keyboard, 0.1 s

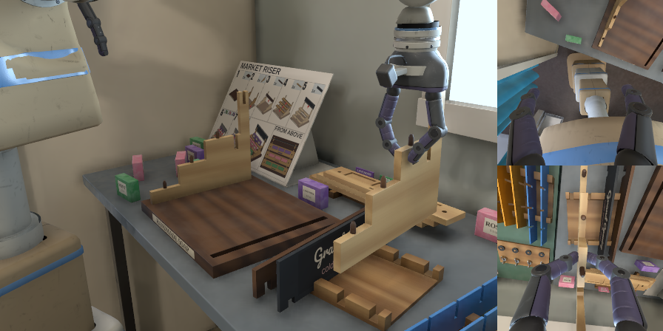R 226 214 646, 1 100 1, -67 0 74, 6, tips 0 -8 145, 0 14 146. L -340 71 946, 0 100 0, 82 0 -57, 126, tips 0 75 146, 0 -74 147. Base. Camera 436, -1 33 94, 100 4 0

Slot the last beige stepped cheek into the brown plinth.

R> a18 r4 w16 e1 x6
